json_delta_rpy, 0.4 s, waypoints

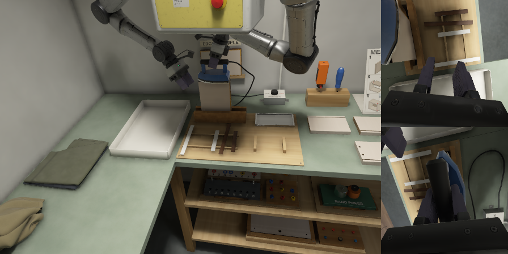R 246 104 305, -11 33 -94, 98 21 -4, 25. L 130 187 255, -4 -56 -83, -100 8 0, 34. Base. Camera -798 -334 778, 70 41 -58, 42 -90 -13

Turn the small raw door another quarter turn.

{"right": {"position": {"x": 0.0, "y": 0.0, "z": -4.0}, "rotation": {"roll": 0.2, "pitch": -0.2, "yaw": 0.1}, "grip": 0.00}, "base": {"forward": -0.1, "left": 0.0, "turn_left": 0.0}}
